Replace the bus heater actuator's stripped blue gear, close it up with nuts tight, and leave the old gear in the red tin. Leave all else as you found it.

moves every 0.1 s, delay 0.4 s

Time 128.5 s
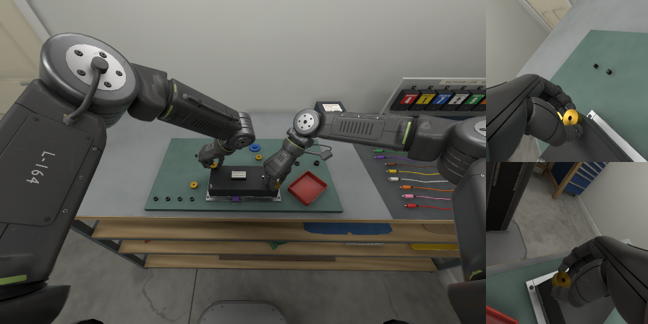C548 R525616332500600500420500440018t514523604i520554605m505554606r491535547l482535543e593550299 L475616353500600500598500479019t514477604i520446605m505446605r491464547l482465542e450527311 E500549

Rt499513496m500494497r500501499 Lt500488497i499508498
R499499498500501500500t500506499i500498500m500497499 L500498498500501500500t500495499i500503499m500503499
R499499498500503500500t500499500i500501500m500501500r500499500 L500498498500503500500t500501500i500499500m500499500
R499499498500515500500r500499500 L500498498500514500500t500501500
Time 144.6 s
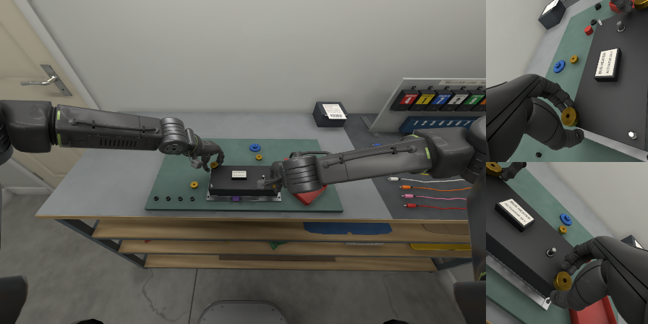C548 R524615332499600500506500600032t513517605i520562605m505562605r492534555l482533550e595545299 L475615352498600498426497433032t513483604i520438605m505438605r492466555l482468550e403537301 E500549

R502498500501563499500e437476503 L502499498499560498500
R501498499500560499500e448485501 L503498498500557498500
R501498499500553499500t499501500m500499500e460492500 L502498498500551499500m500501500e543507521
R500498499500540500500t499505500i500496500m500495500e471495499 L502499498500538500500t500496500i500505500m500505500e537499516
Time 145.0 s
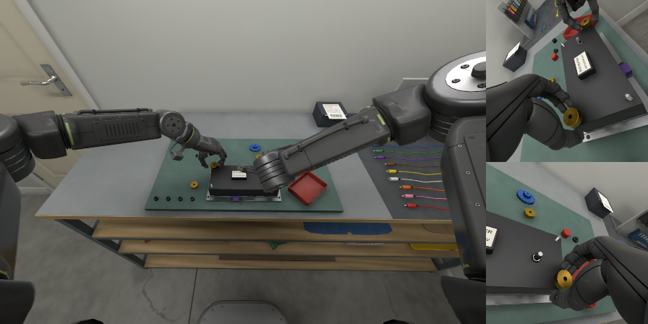C548 R525616332499600500561501579032t513517605i520562605m505562605r492534555l482533550e573529307 L475615353498600500402498482032t513483604i520438605m505438605r492466556l482468550e403548302 E500549

R500498499500525500500m500495500 L501499498500524501500m500505500
R500499499t500505500i500496500m500495500e487496498 Lt500496500i500505500m500505500e515495506
R500499499500502500500t500505500i500496500m500494500e490495498 L500499499501502501500t500497500i500505500m500505500
R500499499500488500500i500496500m500494500e492491496 L500499499501488500500t500497500i500505500m500505500
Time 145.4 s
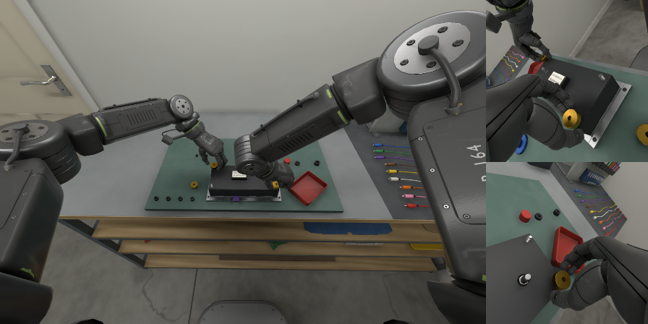C548 R525616332500600500597500523031t513517605i520562605m505562605r492534555l482533550e554522307 L475615353500600500411500546032t513483604i520438605m505438605r492466556l482468550e414555308 E500549

R500499499500471500500t500499499i500498500m500500499 L500499499500472500500t500497500i500505500m500500499
R500500499500456500500t501506498m500496498r500500499e509489495 L500500499500458500500t500498500i500501500m500502499e467491485
R500500499500445500500t501512497i499496499m500494497r500500498l500500498e523492496 L499500499500447500500t501492498i499503499m500505498r500500498l500499499
R500500498500439500500t501516496i499494498m500492497r500500497e543504500 L500499499501442500500t501487497i499506498m499509497l500500498
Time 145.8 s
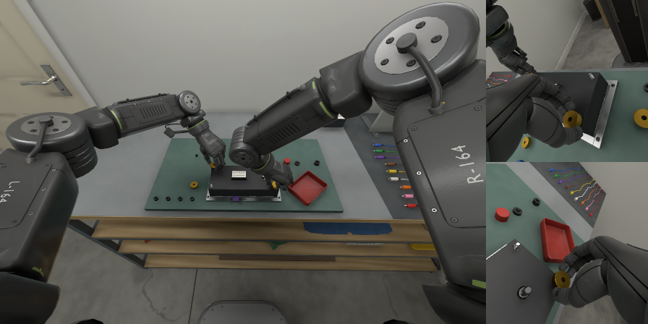C548 R525615332500600501600500502021t512522605i520557605m505556606r492534555l482533550e548519306 L475615353500600500422500563022t513479604i520445605m505444606r492466556l482468550e419553310 E500549

R500499499500437500500l501500498e553507499 L500499500501439500500t501487496i499507497r500500497
R500499499500444500500i499493498m500491497r500500498l501501498 L500498500501446499500t501489497i499508497m499510496l501500498
R499499499501455500500t500514496r500500498e540506495 L500498499501457498500r500500498l501500498
R499499499501465500500m500492497r500500498l500500498e537510495 L500499499501467498500r500500498
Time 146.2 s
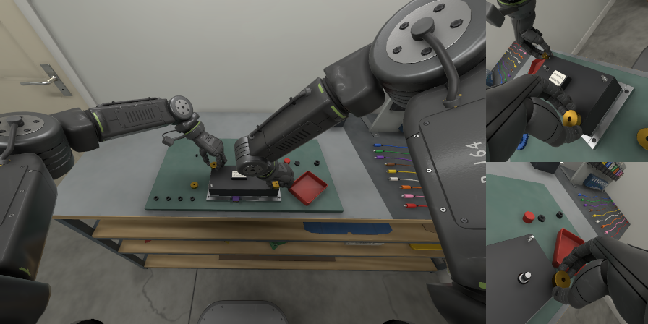C548 R525615333500600500590500543020t513523604i520556605m505555605r492534555l482533549e551516305 L476615353499600500404499528021t513478604i520446606m506443606r492466555l482467550e411550307 E500549

R499499499500471500500t499512497i499495499r500500498l500500498e539515495 L499499499500472499500t499489497i498507498m500509497r500500498l500500498
R499499499500473500500t499510497m500493498r500500498e539518495 L498498500500474500500e533452504
R499499499500475500500r500500498l500500498e538519493 L498498499500475500500r500500498l500500498e528464503
R499499499501476500500r500501498l500501498e536519492 L498499498500476500500e508489500
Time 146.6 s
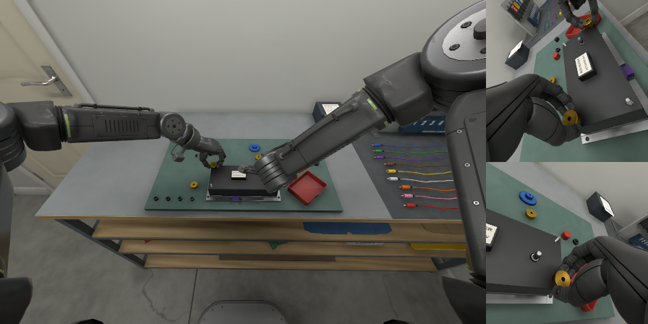C548 R525615333500600500545500589019t514524604i520556605m505555605r492534552l483534547e566518304 L475615353499600500406499466018t514476604i521446605m505444605r492466553l483467547e404539302 E500549

R499499499501476500500t501511497e534519490 L499499498500477500500r499500498l500499499e487515499
R499499498500476500500t501512497m500493497e533518489 L498499499501477500500e477529498
R499499498500477500500r499501499e531518488 L498499499501477500500e479532499
R499499498500471500500l500501500e533521485 L498499499501471500500r500499499l500499499e482538500
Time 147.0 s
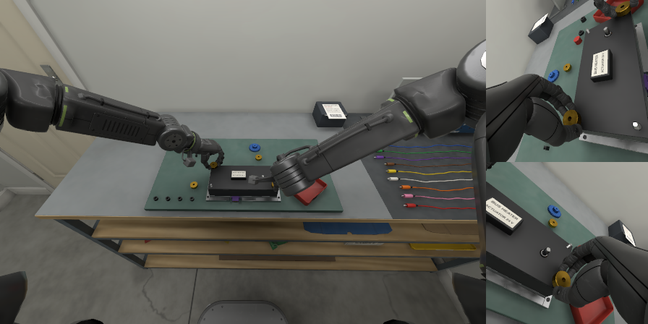C548 R524615333500600500513500599019t512524604i520556605m505555606r492534549l482534544e579523302 L475615353499600500421499438019t514477604i520446605m505445605r492467550l483467545e412524303 E500549

R499500498500458500500m500492497e537525480 L497499499501459500500
R499500498500448500500e536523478 L497499499501449500500
R500500498500443500500t501514496i499494498r500501499e524510483 L497499499501445500500
R499500497500444501500m500491497e503487494 L497499499501446501500i499507498r500499499
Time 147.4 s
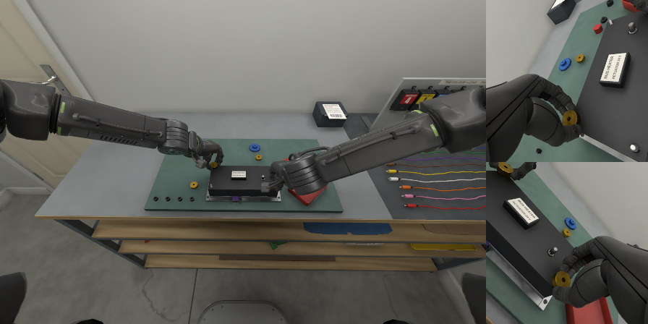C548 R525615332501600500482500598019t512524604i520556605m505555606r492535548l482535543e593531297 L476615353500600499443499418019t512476604i520446605m505444606r491467549l482466544e406533302 E500549

R499499499501451501500e494484501 L497499498501452501500e535500517
R498499501501458501500e499505502 L497499498501458501500e538489515
R498499501501463501500e508531500 L498499498501463501500e542481513
R498499499500459501500 L498499498500460501500e549475511
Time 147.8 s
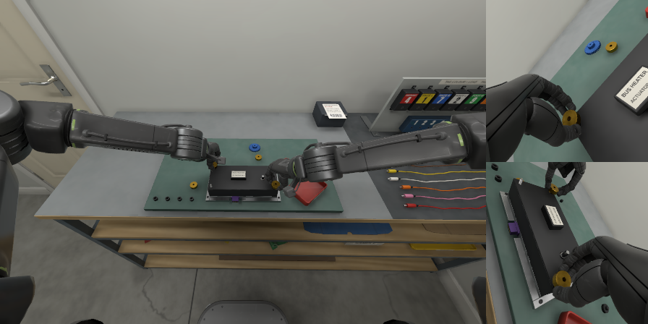C548 R525615332502600499431502572019t512525604i520556605m505556606r491536547l482535543e601534291 L475615353500600499495499400019t513476604i520446605m505444606r492466548l482465543e410539306 E500549

R499499498499450500500 L498499498500452501500e557474509
R499499498499442500500 L498499498500445501500e562479507
R498499497499437500500 L498498498500441501500t498489496r500499499l500499500e562486504
R498499497498440501500t498514496 L499498498500444501500t497490497i499505498m500507497e556493502
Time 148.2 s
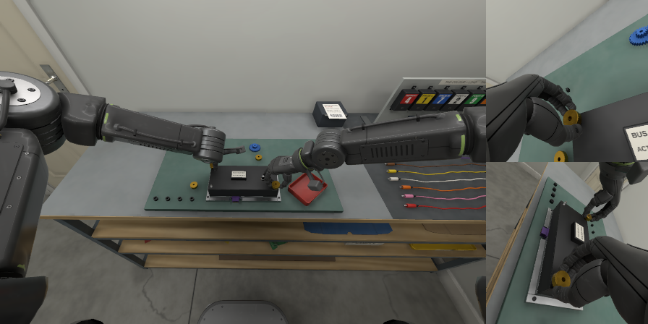C548 R525615333501600501405501530019t514524604i520555605m505554605r491536547l482536543e603539291 L476615353500600500542500409019t514477604i520446605m505444605r492465547l482465543e424534310 E500549

R498499497498449501500 L499498498500452500500t498488497i499506499e546495499
R498499497499464500500 L499498498500466500500t499486497e533498499
R498499497500479500500 Li499505499
L499498497500492500500
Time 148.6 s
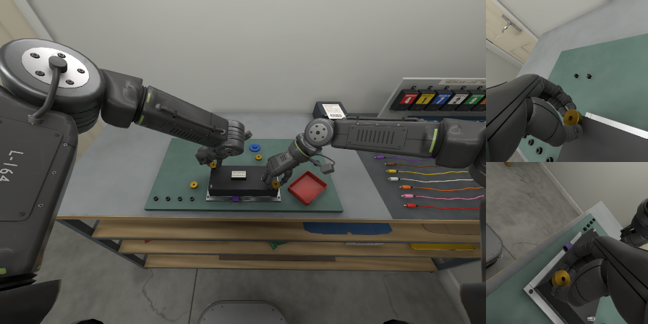C548 R525615333501600502403502475018t514524604i520556605m505555606r491536547l482536543e599547295 L475615353500600500583500444019t514477604i520446605m505446605r492465547l482465543e439528312 E500549

L499499497
L499499497500500500500
Rt498512496i500495499m500493497 Lt502487496
Rt498507498i500497499m500496498 Lt501490497i499504498m500505498
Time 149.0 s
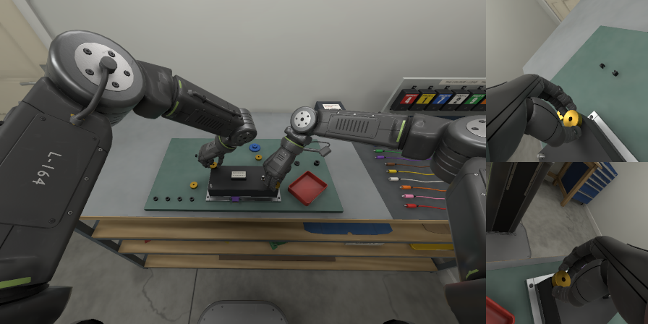C548 R525615332499600501426500432019t513524604i520556605m505555606r491536547l482536543e591550300 L475615353500600500599500487019t511478604i520447605m506446605r492464547l482465543e452527311 E500549

R499499498500502499500t500503500i500499500m500499500 L499499498500502500500t500497499i500502499m500502499
R499499498500506499500t501500500i499501500m500501500 L499499498500506500500t499501500i500499500m500499500
R499500498500520500500t501500500i499502500m500501500 L499499498500520500500t499501500m500499500
R499500498500535500500t501499500i500503500m500502500e521495486 L499499498500534500500t499502500i500498500m500498500e494494500
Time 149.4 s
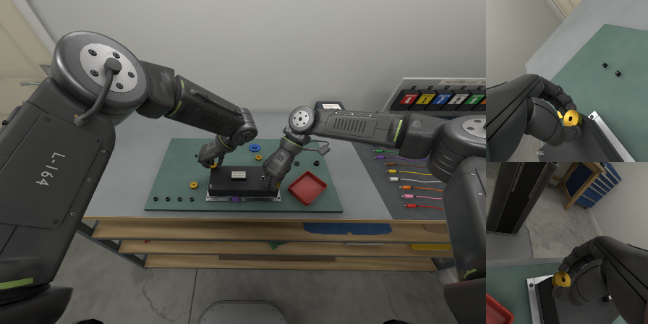C548 R524615332499600501427500432019t512523604i520555605m505554605r491536547l482536543e591550301 L475615353500600500599500489019t512477604i520446605m506446605r492464547l482465543e452527311 E500549

R500500499500549500500t500499500i500503500m500503500 L499500498499547500500t499502500i500498500m500497500e472491497
R500499499500556501500t501495499i500505500m500506500r500499501l500499501 L500500498499555499500t500505500i500493500m500495500r500501501l500501501e454500499
R499499499500560501500i500503500l500500502 L499499498500558499500t501504500l500500502e445505498
R498499499501559501500t500497500r500498505l500499503 L499499499500557499500t501502500i499496500m500497500r500500504l500501503e442510496
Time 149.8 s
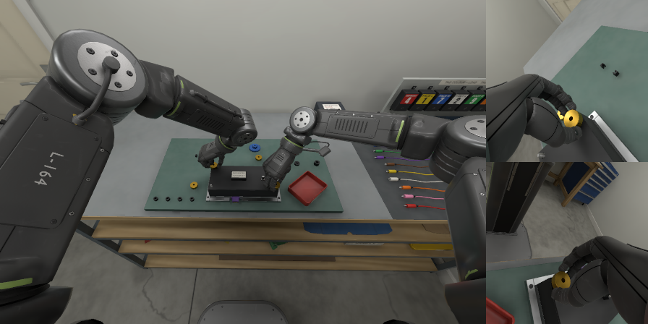C548 R524615332500600501422501437022t512521605i519556605m505556606r491536547l482536543e592550300 L475615353499600500598501481022t512479604i521445605m506444605r492464547l482465543e452526310 E500549

R498498498501554501500r500499504l501498505 L500500499500552499500t501500500r500501503l501502505e443516494
R498497497500547502500e499472495 L500500499500546499500r500501506e446521493
R498498496499543503500r500500502l500500502e508504494 L500500499501542499500l500500502e448525490
R498499498500546502500r500500502l500500501e514533493 L499499499501545499500r500501504l500500501e445530486
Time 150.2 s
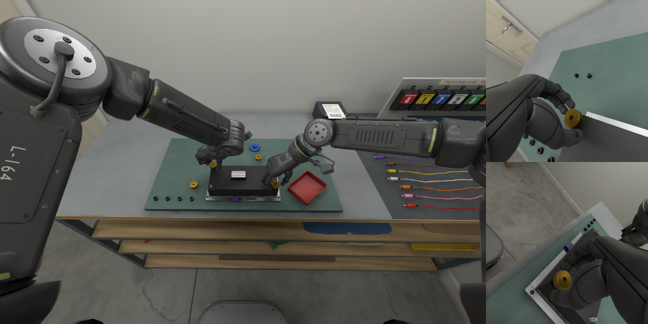C548 R525616333502600501400502493031t513518604i519561605m505561606r492535548l482535544e601545293 L475615353499600499571500430031t511483604i521439605m506440605r492465547l481465544e439524310 E500549

R500499501501554501500l500500501 L500499499500551499500r500500502l500500501e449526483
R500497503502561501500r500500502 L499499499500556499500l500501502e455520481
R499497503503563501500l500500501 L498500499500558499500l500500501e466513483
R498497502503560501500r500500502e472512524 L497500499500555499500e477507487
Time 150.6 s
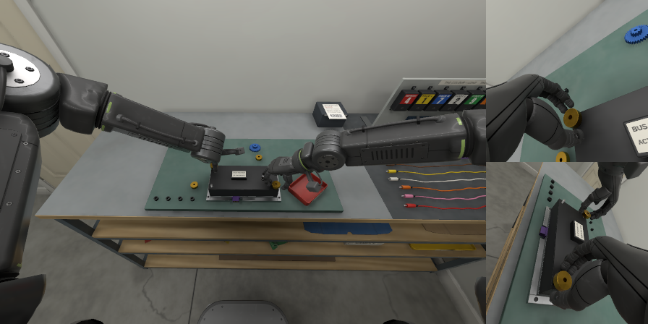C548 R525616332501600499413501549032t513517605i520561605m505562606r492534552l482533548e603536291 L476615353499600499523499403032t512483604i520438605m506439605r492466553l482467548e422529308 E500549

R499498501502554500500e463496529 L498499500500551499500e489503493
R500499500501550500500e455480530 L499498502501547498500
R500499499500549499500e444460530 L500498502501545498500
R500499499500550499500e432447527 L500498502501546498500
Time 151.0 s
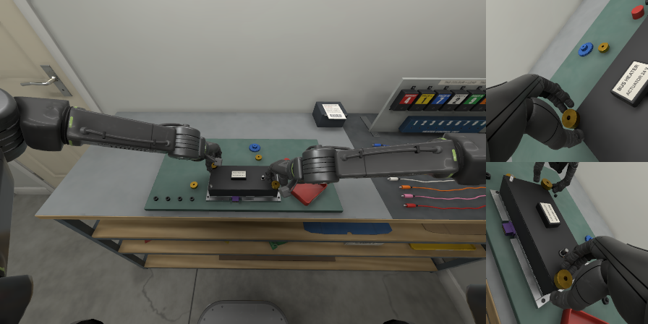C548 R525616332500600499460501592032t513517605i520561605m505562606r492534554l482533549e603547292 L476616353499600499462498408032t512483604i520438605m506439605r492466555l482467550e406536303 E500549

R501499500500553499500e424443520 L500499500501550499500
R502498501501557498500e423451513 L500499498500555498500
R502498500501561498500e428464507 L501499498500558498500
R502497500500563498500e437476503 L502498498500560498500
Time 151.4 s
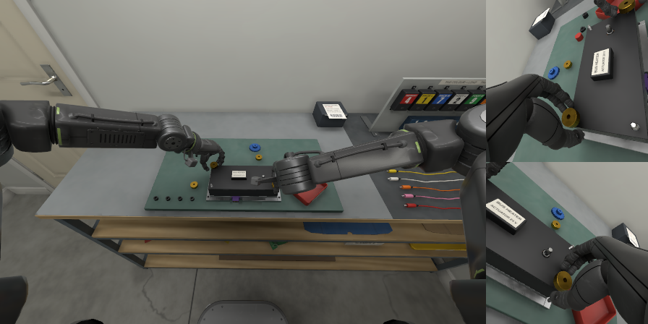C548 R524615332499600500520501598032t513517605i520561605m505562606r492534555l482533550e590542301 L475615353498600499418498443032t512483604i520438605m506438605r492466555l482467550e402538301 E500549

R501498499500560499500e449485501 L503498498500557498500
R501498499500553500500t500502500i500501501m501499500e460492500 L503498498500551499500e544507521
R500498499500540500500t500506500i500496501m501494500e472495499 L502499498500538500500t500495500i500505500m500505500e538498517
R500499499500525500500i500496500e481495498 L501499498500524501500
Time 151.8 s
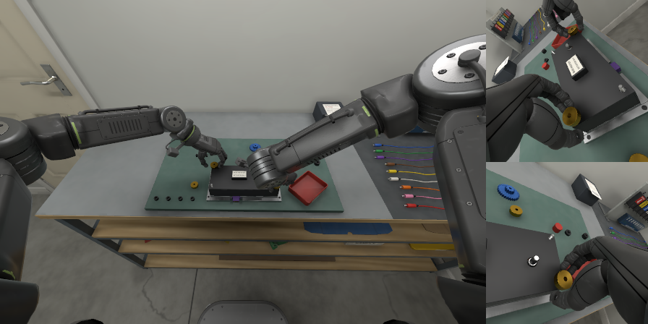C548 R525615332499600500574500567032t513517605i520561605m505562606r492534555l482533550e567526307 L475615353498600500400498499032t512483604i520438605m506438605r492466555l482467550e405551303 E500549

R500499499500511500500t500506500i500494500m500494500 L500499499500511501500t500495500i500505500m500505500
R500499499500502500500t500505500i500493500m500494500e490495498 L500499499500502501500t500496500i500505500m500505500
R500499499500488500500t500500499m500499500e494492496 L500499499500488500500t500496500i500505500m500505500
R500499499500471500500t500504499i500498499m500497499 L500499499501473500500t500501500i500505500m499500500e478492491
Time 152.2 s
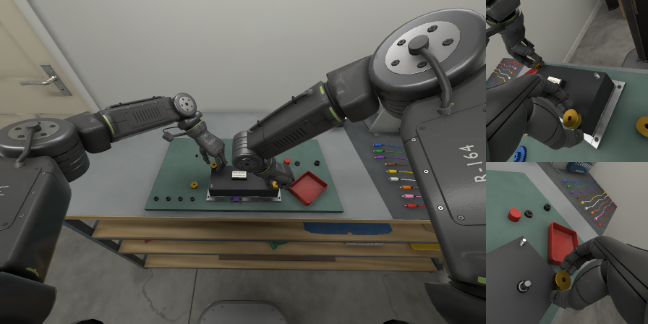C548 R525615332500600501600500507027t513520605i520560606m506559606r492534555l482533550e551521307 L476615353500600500419500559028t512481604i520441605m506441605r492466555l482467550e419554310 E500549

R500499499500455500500t501510497i499496498m499495497r500500498l501500499e509488495 L500499499501458500500t501495499i500502499m499502499
R500499499500445500500t501515496i499495498m499493497l501500498e523492496 L499499499501447500500t502489497i499504498m499505497r500500498l501500498
R500499498499439500500t501515496i499494498r500500497e544505499 L500499499500441500500t502484496i498506498m500508497
R500498498500437500500t500515495m500493497l500500498e553508498 L500499499500439500500t502486496i498507498r500500497e474468483
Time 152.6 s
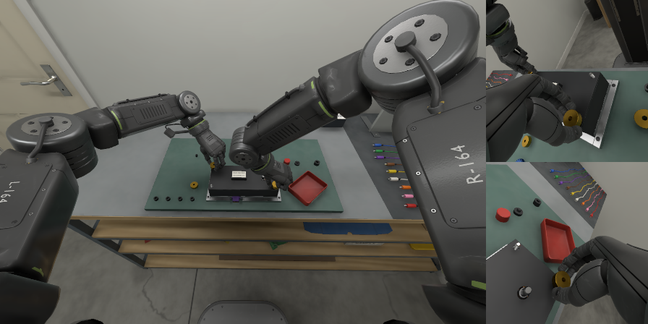C548 R525615332500600501600500505021t513522605i520556606m506556606r492534555l482533550e548519306 L475615353500600500421500561021t512478605i520445606m506444606r492466555l482467550e419553310 E500549

R500498499501444500500t500514496r500500498l500500498 L501498499500446499500t501488496i498509497l500500498
R500499498501455500500r500500498e541506495 L501498498501456498500m500508497r500500498
R499499498501465500500i499493498r500500498l500500498e539511496 L501498498501466498500r500500498l500500498
R499499499500470500500e541516495 L500498499501471499500t501487496i499507498r500500498l500500498
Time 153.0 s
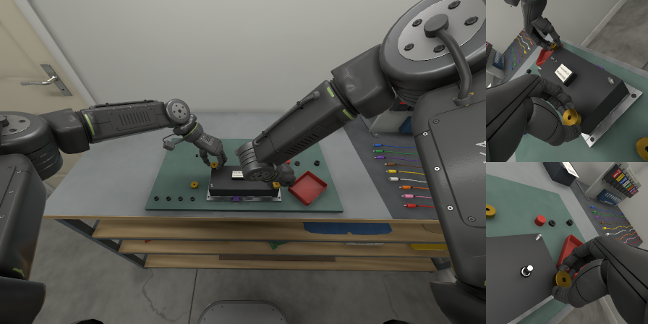C548 R525615333500600500581500558019t514524604i520555605m505555605r492534553l482533548e555516305 L476615353499600500401499511019t512476604i520445605m505444605r492466554l482467548e408549305 E500549

R500498499500472500500t499513496m500492497r500500498l500501498e541518494 L499498499500473500500e535451504
R500498499500474500500e539519492 L499498498500475500500m500506498r500500498l500499498e527467503
R500498499500475500500e536519491 L500499497499476500500
R499498499501476500500r500501498l500501498e534518490 L500499498500477500500e485518499
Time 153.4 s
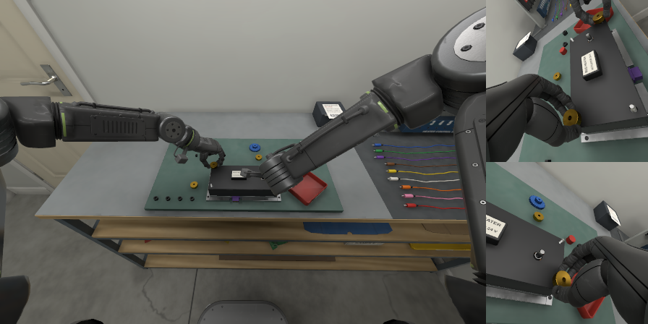C548 R525615332500600500532500595019t513524604i520555605m505556605r492534551l482533546e573520303 L476615353500600500412500453019t512477604i520446605m505445605r492466551l482467546e407531302 E500549

R499498499501476500500e532518489 L499498499501477500500m500507497r499499499l500499499e477530498
R500498499501477501500e530517488 L499498499501476500500e479533499
R500499498500469500500e535521484 L499498499501469500500e484538500
R500499498499456500500t501514496r500501499e540524478 L499498499501457500500r500499499
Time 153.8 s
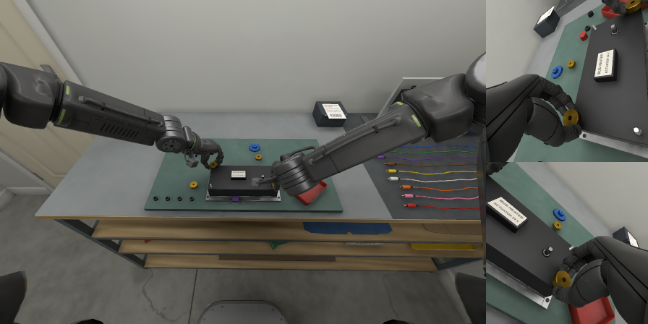C548 R524615332500600500505500600019t513524604i520555605m505555605r492534549l482534544e582525301 L475615353499600499426499432019t512477604i520445605m505445605r492466549l482466544e413523302 E500549

R500499498499446500500e535522478 L499498499501448500500
R500499498500443500500e522506484 L499498499501446500500
R500499498501446501500 L499498499501449500500e530505517
R499498499501454501500e490479502 L499498499501455500500e534498517
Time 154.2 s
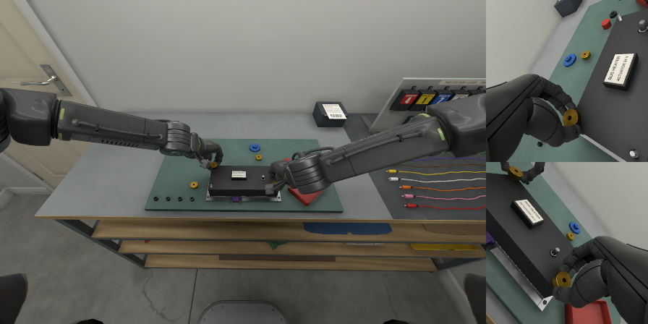C548 R525615332500600500476500597019t512524604i520555605m505555605r492535547l482535543e593531296 L476615353499600499448499414019t512476604i520445605m506444605r491465548l482465543e406533302 E500549

R499497501501462501500e498502502 L499498499501461500500e537487514
R499498501501466501500 L499498498501466500500e538480511
R499498499501461501500 L499498498500463501500e546475510
R499498498500451500500 L499498499500455501500e556475509
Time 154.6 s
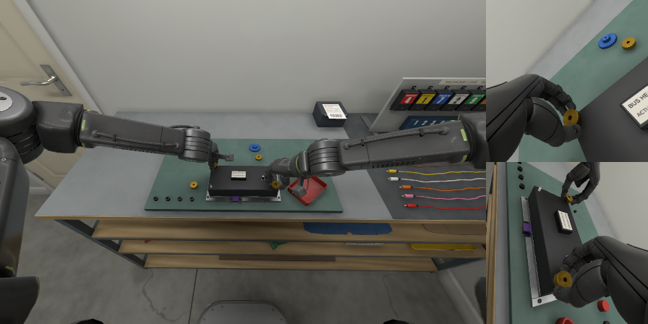C548 R524615332501600499419502558018t511525604i520555605m505556606r492535547l482535542e600531291 L475615353500600499512499401019t513477604i520445605m506445605r492465547l482465543e414539307 E500549

R499498498500442500500 L499497499500446501500e560480507
R499498498499437501500 L499497499501441501500e562485504
R498498498499440501500 L499497499501444501500e556492502
R498498498499449501500 L499497498501452501500e547494499
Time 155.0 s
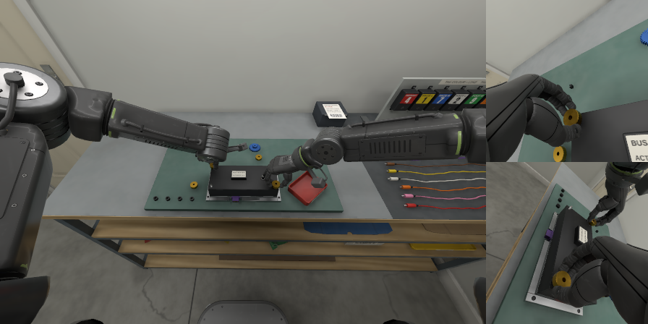C548 R525615333501600501402501519018t513524604i520555605m505555605r492535547l482535542e602541292 L475615353500600499553499415019t513476604i520445605m506445605r492465547l482465543e428531311 E500549

R498497498500462500500 L499497498501465500500e535496498
R498497497500478500500 L499497498500480500500
hold
hold
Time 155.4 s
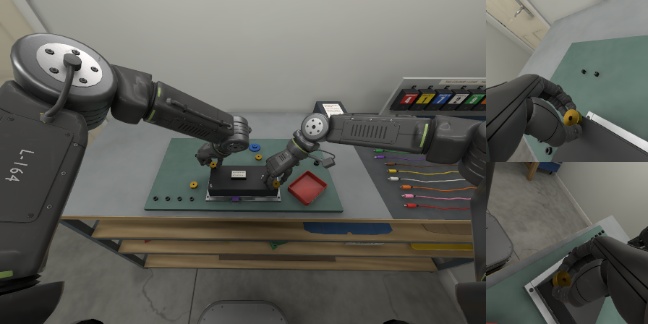C548 R525615332500600500412500453018t513524604i520555605m505555605r492535547l482535542e594549298 L475615353500600500593500464019t513477604i520446605m506445605r492465547l482465543e447527311 E500549

Rt498514496r499501500
hold
R499499498
hold
